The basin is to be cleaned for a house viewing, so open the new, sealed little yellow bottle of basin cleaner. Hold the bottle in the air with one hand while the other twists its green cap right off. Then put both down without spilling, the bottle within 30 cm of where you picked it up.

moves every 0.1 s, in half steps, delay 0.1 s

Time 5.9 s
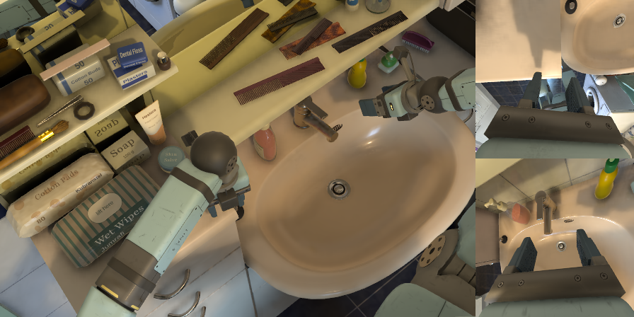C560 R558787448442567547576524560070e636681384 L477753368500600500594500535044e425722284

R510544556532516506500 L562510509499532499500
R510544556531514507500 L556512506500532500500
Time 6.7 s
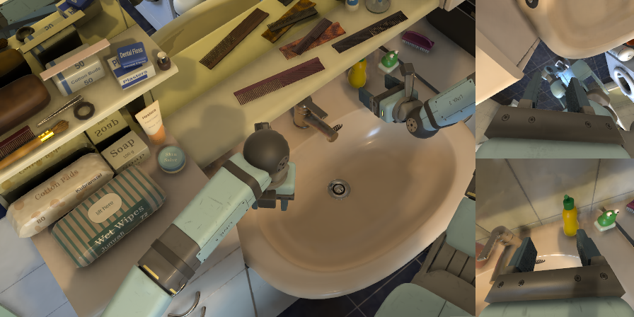C560 R563807474453526584588504548070e627710413 L497756370500600500599500484044e434725293

R508532541524512505500 L500500500499528501500
R504524529517508504500 L500500500500526500500
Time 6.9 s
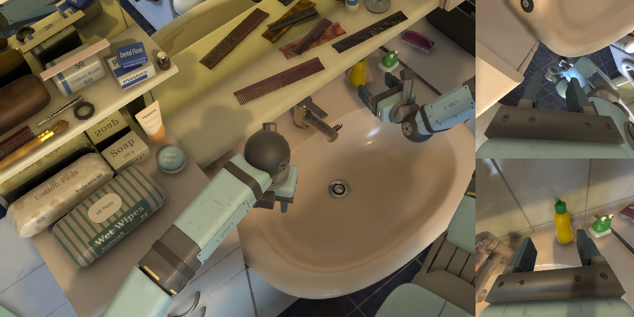C560 R564812480457515589590502544070e629720416 L497756370500600500596500473044e434725293

R501512516510504502500 L500500500500520500500
L499500499500514500500
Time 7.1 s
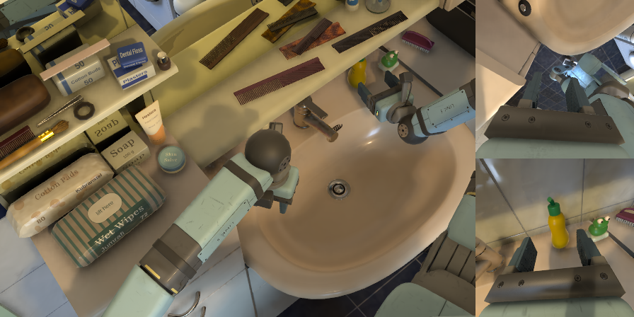C560 R564814482459510591591500541070e630724417 L497756370500600500593500464044e434726293

hold
R500500500500500500500
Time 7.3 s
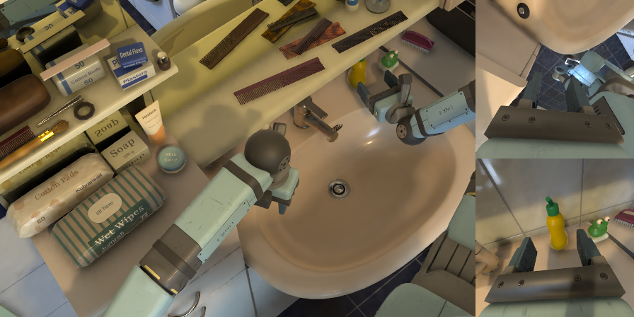C560 R564814483459509591591500541070e630724417 L497756370500600500592500460044e434726293

hold
hold
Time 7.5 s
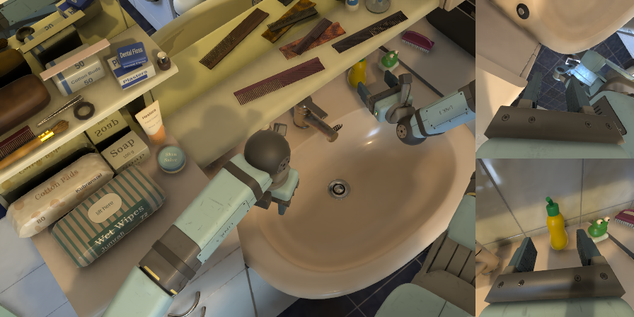C560 R564814483459509591591500541070e630725417 L497756370500600500592500460044e434726293

R497504506
R494508514
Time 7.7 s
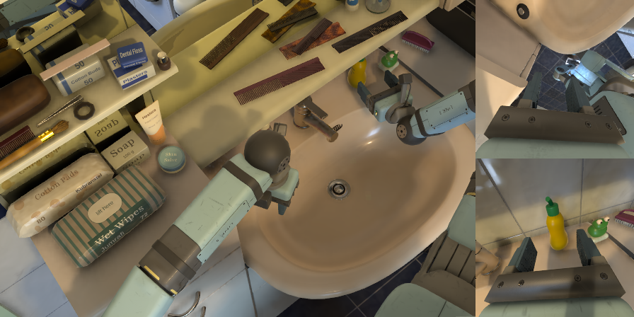C560 R564814483459509591591500541070e630725417 L497756370500600500592500460044e434726293

R487516531
R482522543
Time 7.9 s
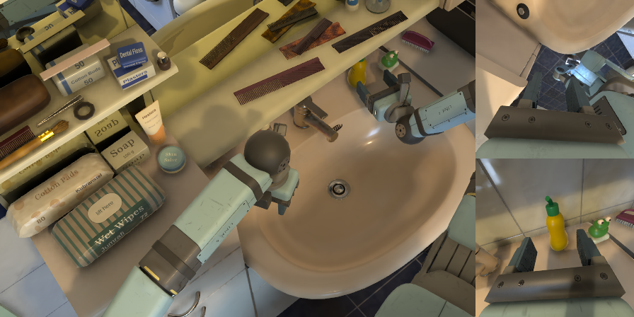C560 R563815485459509591591500541070e630729417 L497756370500600500592500460044e434726293

R481522550
R479518551
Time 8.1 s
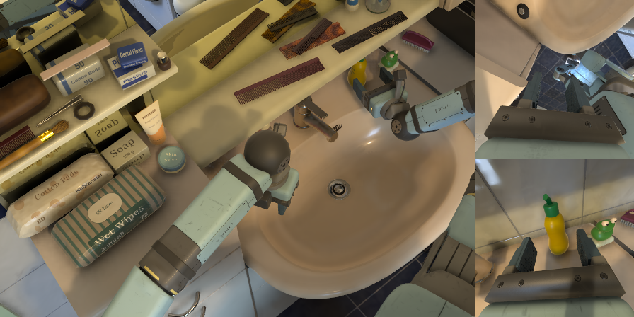C560 R561818491459509591591500541070e631735418 L497756370500600500592500460044e434726293

R479512549
R481508542
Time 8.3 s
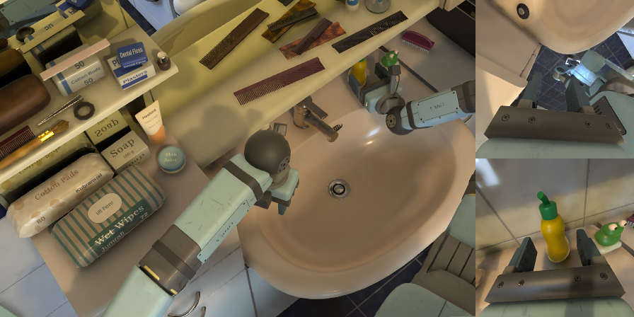C560 R559820496459509591591500541070e631740419 L497756370500600500592500460044e434726293

R484504530
R491502519
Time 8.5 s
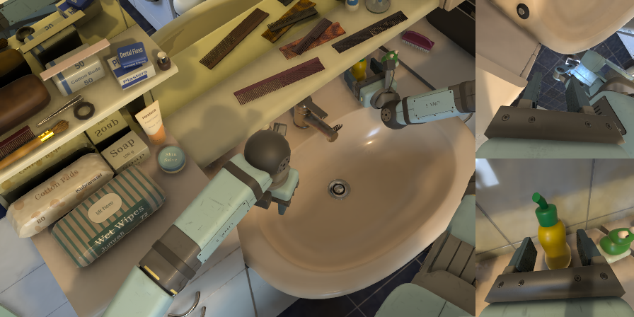C560 R557821501459509591591500541070e631744419 L497756370500600500592500460044e434726293

hold
R499500501
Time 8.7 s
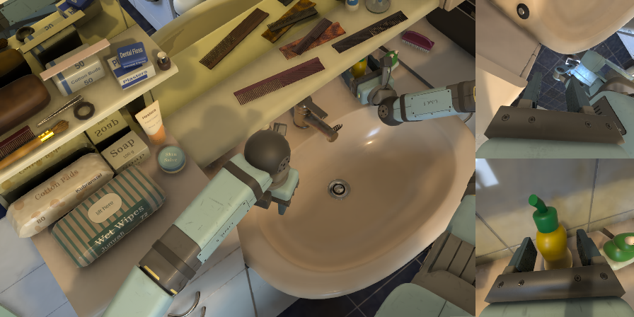C560 R556821503459509591591500541070e631745419 L497756370500600500592500460044e434726293

R500500500500500500467
hold
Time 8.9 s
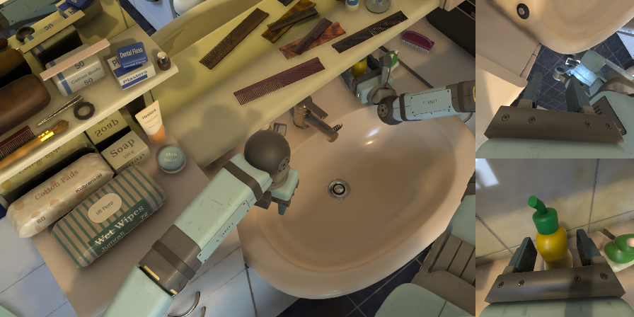C560 R556821503459509591591500541070e631745419 L497756370500600500592500460044e434726293

hold
hold
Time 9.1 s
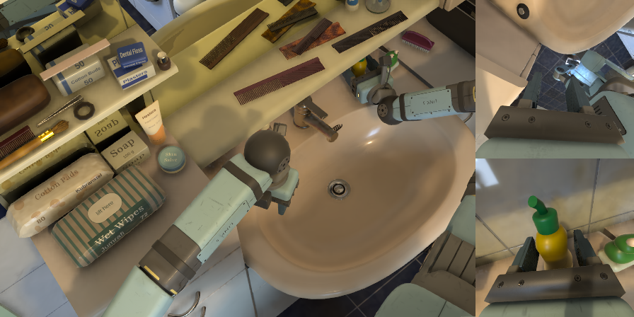C560 R556821503459509591591500541042e631745419 L497756370500600500592500460044e434726293

hold
hold
R500500500500500500496
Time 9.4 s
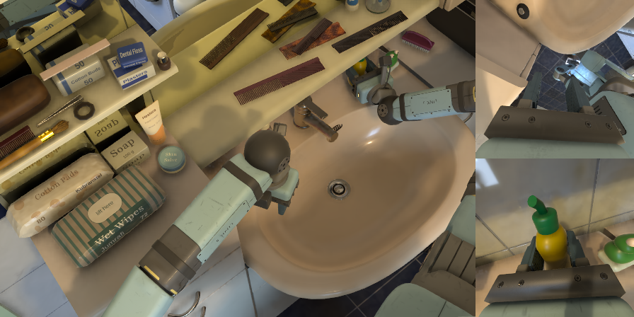C560 R556821503459509591591500541040e631745419 L497756370500600500592500460044e434726293

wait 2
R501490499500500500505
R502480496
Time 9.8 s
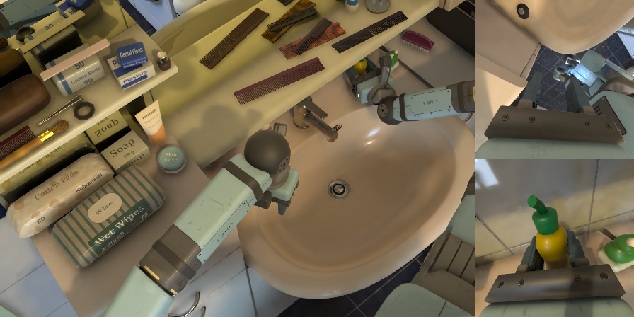C560 R556821503459509591591500541040e631745419 L497757370500600500592500460044e434726293

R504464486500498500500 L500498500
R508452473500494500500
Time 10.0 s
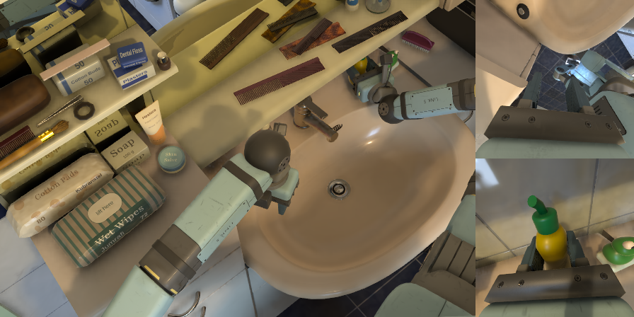C560 R557817501459509591591500542041e631739419 L497756370500600500592500460044e434726293

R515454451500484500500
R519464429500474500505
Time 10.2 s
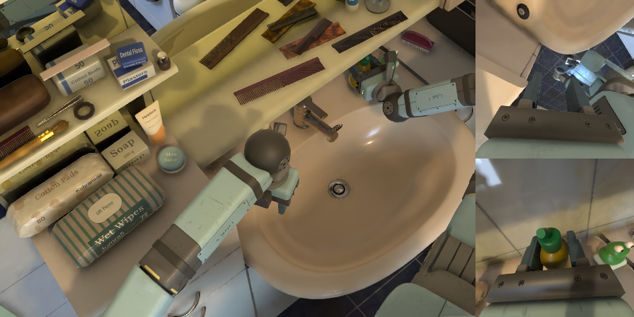C560 R558811496454509588589500546041e631730417 L497756370500600500592500460044e434726293

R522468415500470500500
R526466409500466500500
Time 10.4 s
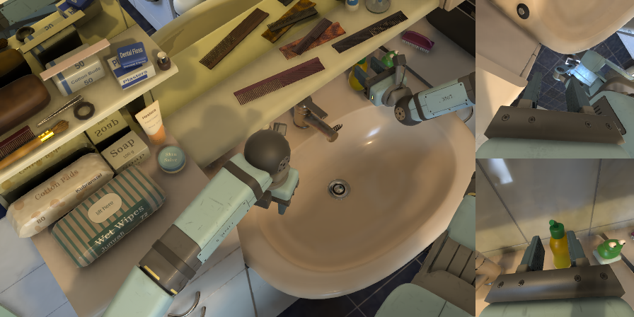C560 R561808487444509582583500556041e630719415 L497756370500600500592500460044e434726293

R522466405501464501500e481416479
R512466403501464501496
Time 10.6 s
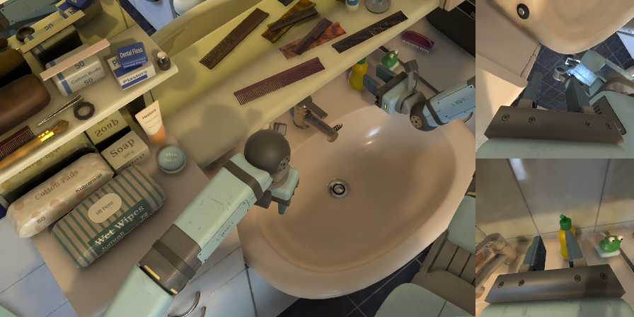C560 R563803476434509574575500567036e628710413 L497756370500600500592500460044e434726293

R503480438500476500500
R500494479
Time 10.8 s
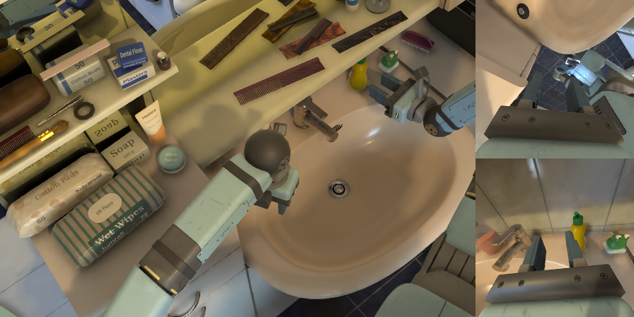C560 R564801468427509567568500574032e626704411 L497756370500600500592500460044e434726293

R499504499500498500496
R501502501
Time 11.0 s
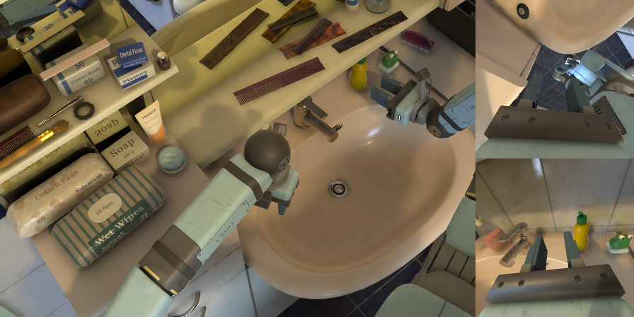C560 R564801468426509567567500574028e626704411 L497756370500600500592500460044e434726293

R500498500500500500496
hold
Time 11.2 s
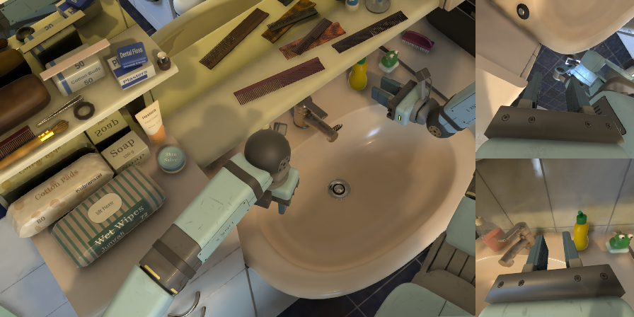C560 R564801468426509567567500574024e626704411 L497756370500600500592500460044e434726293

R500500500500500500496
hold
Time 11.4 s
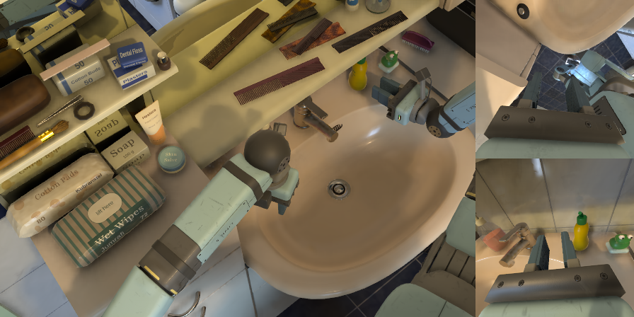C560 R564800468426509567567500574020e626704411 L497756370500600500592500460044e434726293

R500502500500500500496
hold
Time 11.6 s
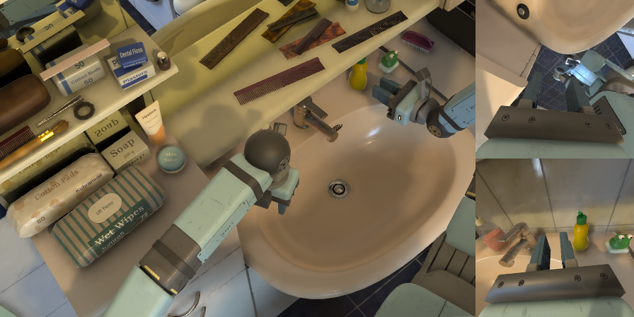C560 R564801468426509567567500574016e626704411 L497756370500600500592500460044e434726293

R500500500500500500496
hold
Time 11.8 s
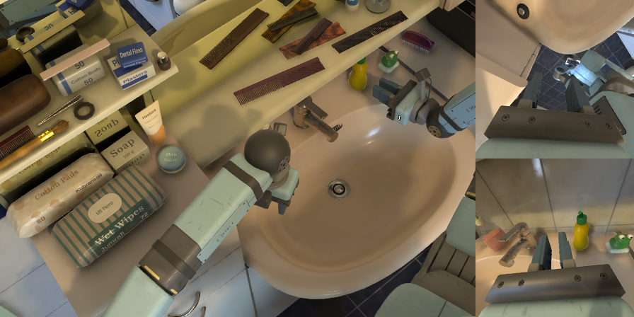C560 R564801468426509567567500574012e626704411 L497756370500600500592500460044e434726293

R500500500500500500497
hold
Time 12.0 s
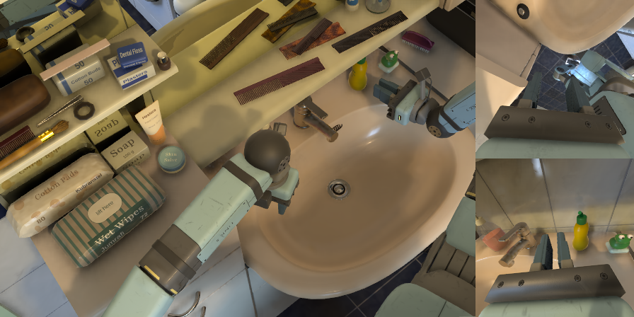C560 R564801468426509567567500574008e626704411 L497756370500600500592500460044e434726293

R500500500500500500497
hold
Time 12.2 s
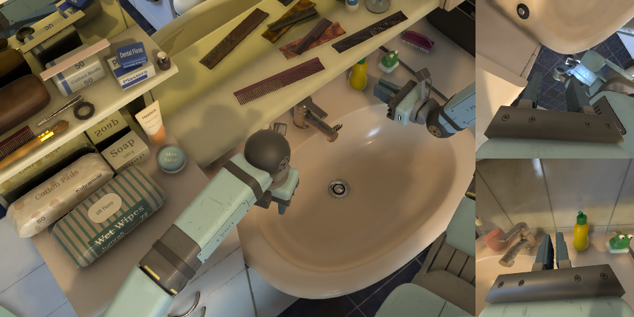C560 R564801468426509567567500574000e626704411 L497756370500600500592500460044e434726293

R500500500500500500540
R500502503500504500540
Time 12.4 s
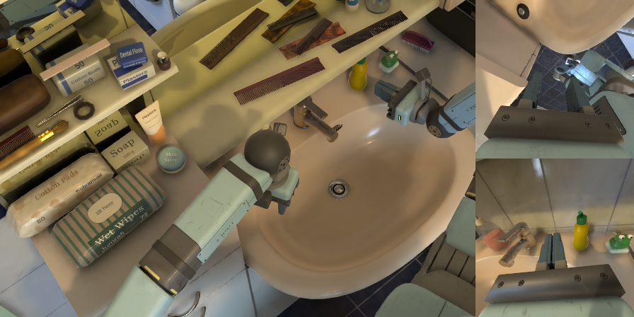C560 R564801468426509567567500574000e626704411 L497756370500600500592500460044e434726293

R501506507500506500540
R501516516500512500540
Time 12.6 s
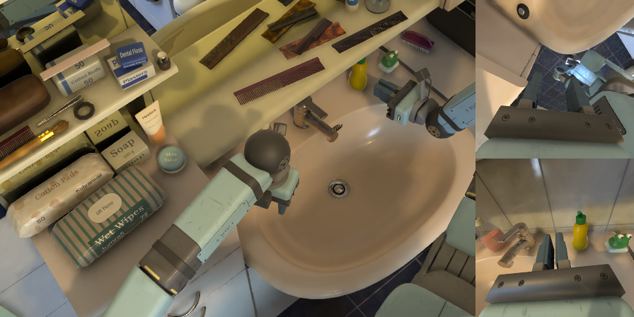C560 R564801469428509569569500573029e627705411 L497756370500600500592500460044e434726293

R502524523500522500540
R503532530500528500523
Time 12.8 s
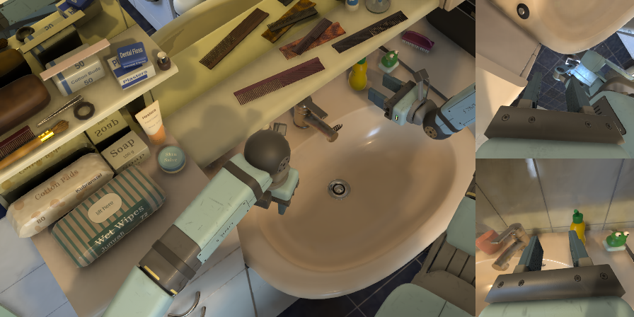C560 R564804471433509574574500567068e628709412 L497756370500600500592500460044e434726293

R503536536500530500500
R503536536500532500500
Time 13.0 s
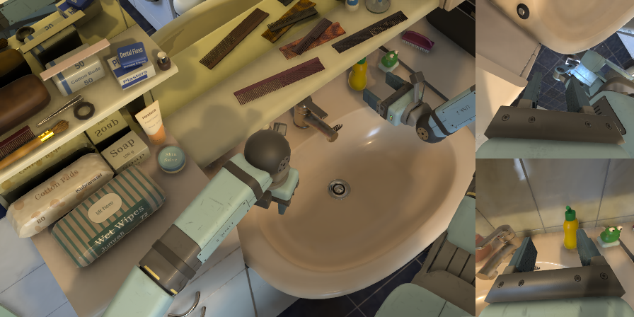C560 R564807474440509580580500560069e628711413 L497756370500600500592500460044e434726293

R503534530500530500500
R503526521500522500500
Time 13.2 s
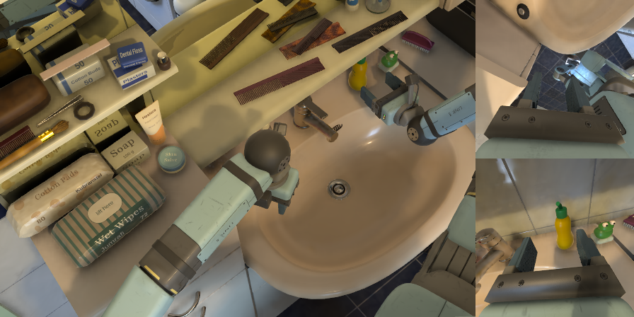C560 R565812479452508587588500548069e630721416 L497756370500600500592500460044e434726293

R503518516500516500500
R500508508
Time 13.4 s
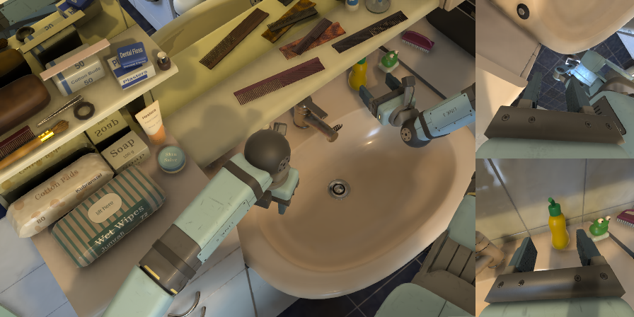C560 R565814480457509590590500543069e630723416 L497756370500600500592500460044e434726293

R500502503
R500500500500502500500
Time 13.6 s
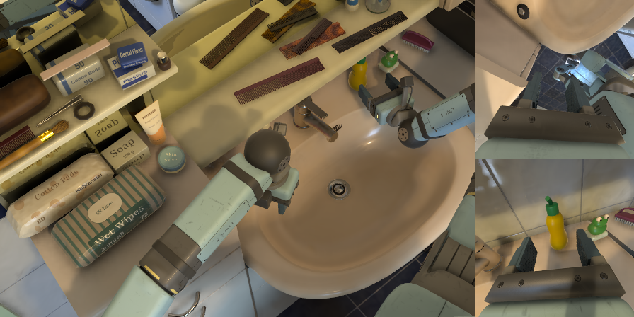C560 R565814481459508591591500541069e631725416 L497756370500600500592500460044e434726293

hold
hold
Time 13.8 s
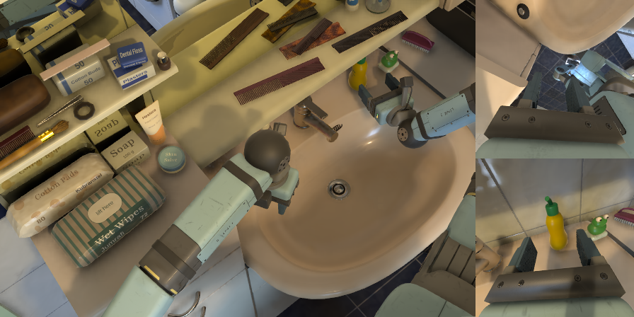C560 R565814481459508591591500541069e631725416 L497756370500600500592500460044e434726293

R498504507
R494508517
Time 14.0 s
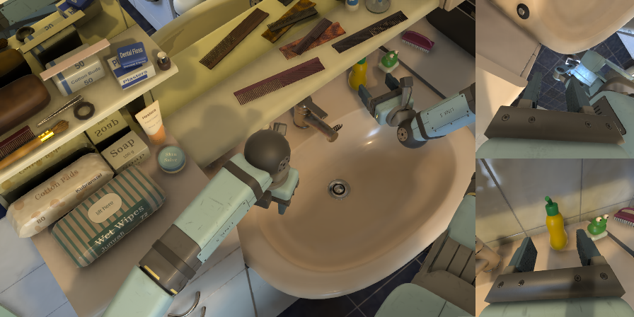C560 R565814481459508591591500541069e631725416 L497756370500600500592500460044e434726293

R487516531
R481522542
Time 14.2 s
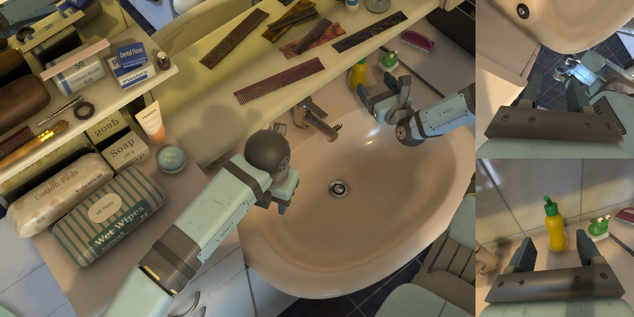C560 R563816485459508591591500541069e631729417 L497756370500600500592500460044e434726293

R479522549
R479518551
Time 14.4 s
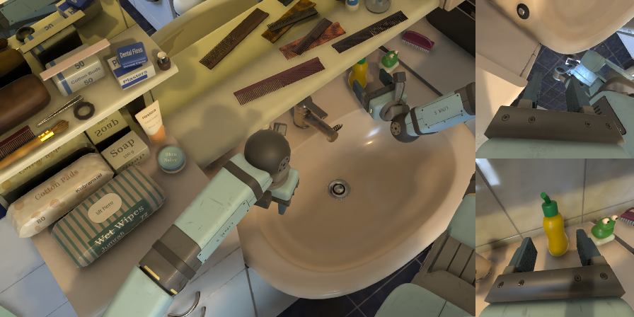C560 R561819490459508591591500541069e631735418 L497756370500600500592500460044e434726293

R481512547
R481506542
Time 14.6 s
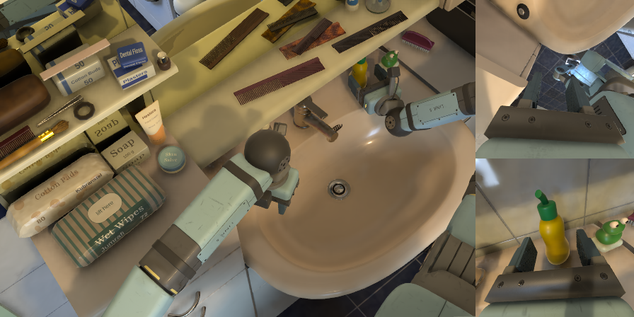C560 R559820496459508591591500541069e631740418 L497756370500600500592500460044e434726293

R486502529
R491502519
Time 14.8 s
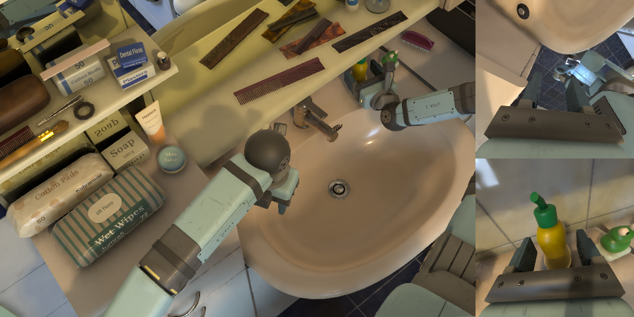C560 R557821499459508591591500541069e631742418 L497756370500600500592500460044e434726293

R495500510
hold
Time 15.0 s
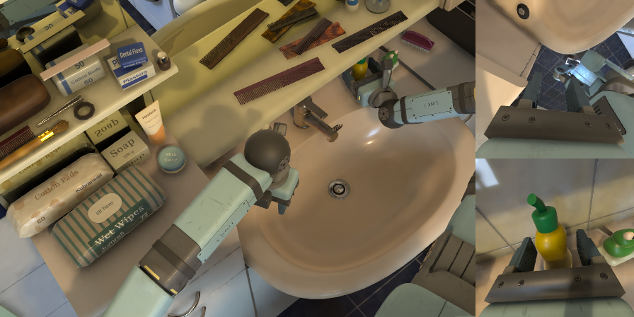C560 R556821501459508591591500541069e631744419 L497756370500600500592500460044e434726293

hold
R500500500500500500467
hold
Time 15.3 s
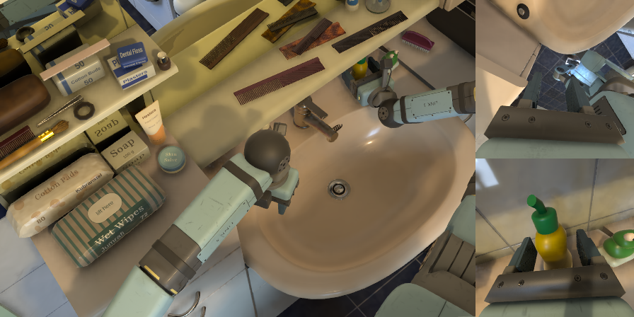C560 R556821501459508591591500541069e631744419 L497756370500600500592500460044e434726293

hold
hold
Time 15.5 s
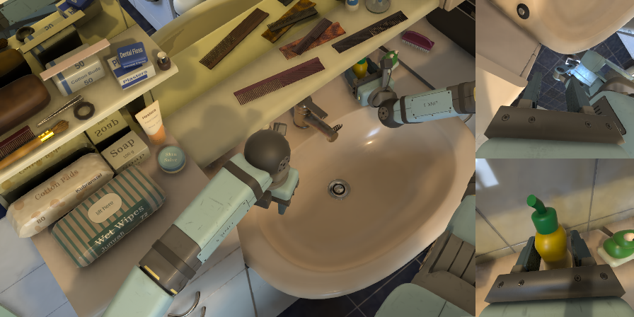C560 R556821501459508591591500541042e631744419 L497756370500600500592500460044e434726293

hold
R500500500500500500495
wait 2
R500490497
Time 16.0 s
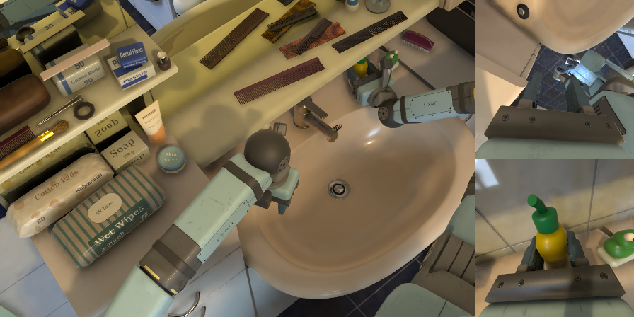C560 R556821501459508591591500541040e631744419 L497756370500600500592500460044e434726293

R503480494
R505464487500496500500
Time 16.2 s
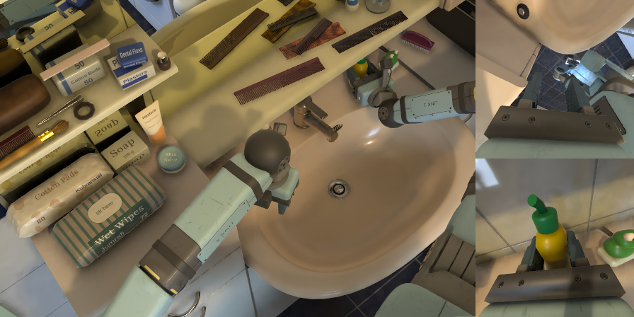C560 R556820500459509591591500541040e631742418 L497756370500600500592500460044e434726293

R507452475500492500500
R514454453500484500500
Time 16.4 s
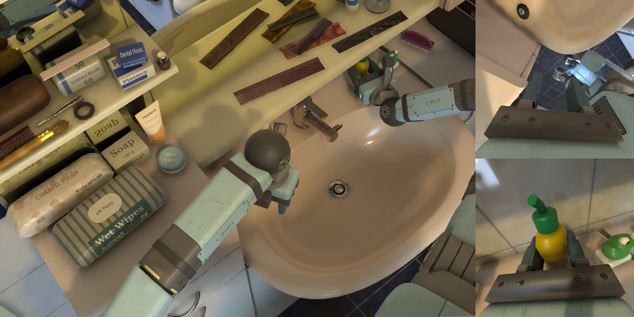C560 R557815499458509590591500543040e631735418 L497756370500600500592500460044e434726293

R520462430500474500500
R524464416500468500500
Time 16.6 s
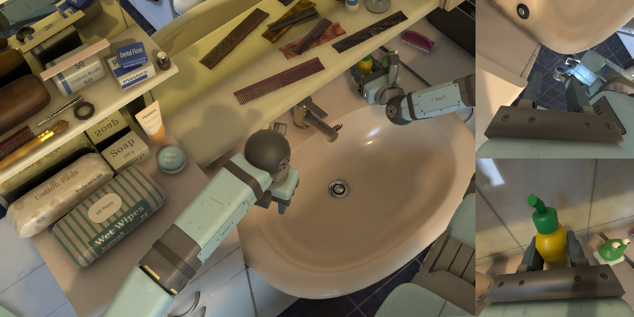C560 R559810492451509587587500549040e631724416 L497756370500600500592500460044e434726293

R524464408500466500500
R517464406500464500500
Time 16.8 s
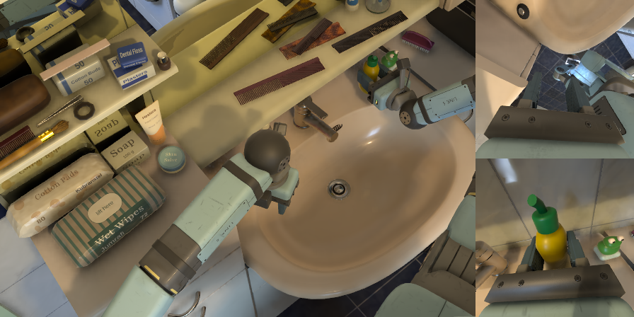C560 R562806482441509580580500560040e630714413 L497756370500600500592500460044e434726293

R507466407500462500500
R496470409500462500500e484446482
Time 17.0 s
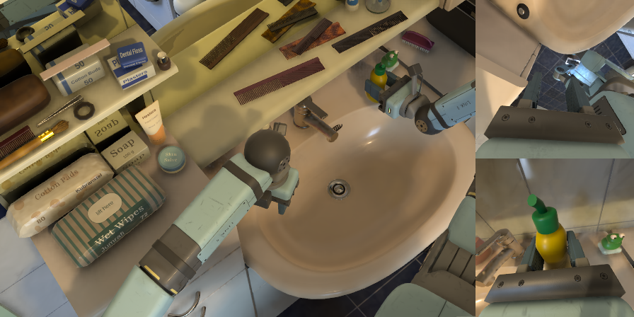C560 R563803474433509574574500567040e629710412 L497756370500600500592500460044e434726293

R483474410500462500500e481454488
R467476413500462500500e481464491
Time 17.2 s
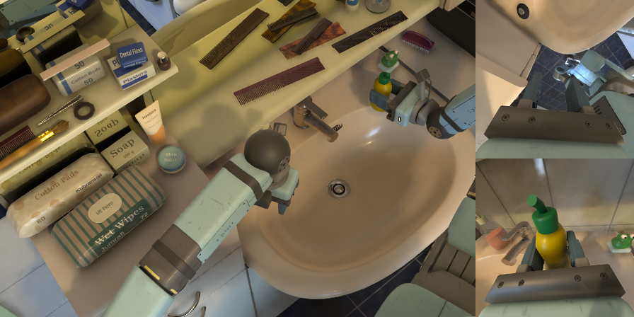C560 R563800464423509563564500577040e628703410 L497756370500600500592500460044e434726293

R456478416501464501500
R446480417501464501500
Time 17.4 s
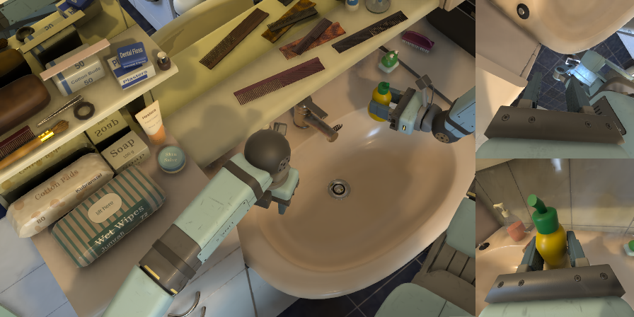C560 R559797452413509549549500587040e625698408 L497756370500600500592500460044e434726293

R439482418500462500500
R435484419500462500500
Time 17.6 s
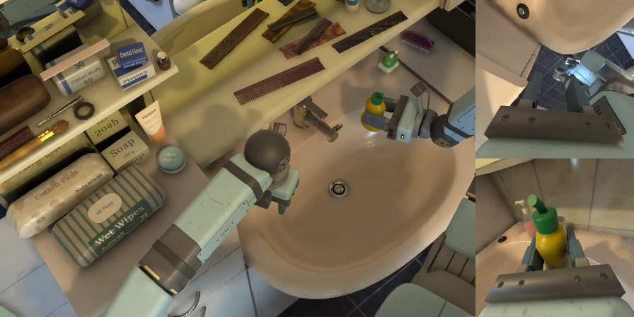C560 R552794443408509537537500593040e624696407 L497756370500600500592500460044e434726293

R432484419500462500500e486494505
R432484419500462500500e483494508
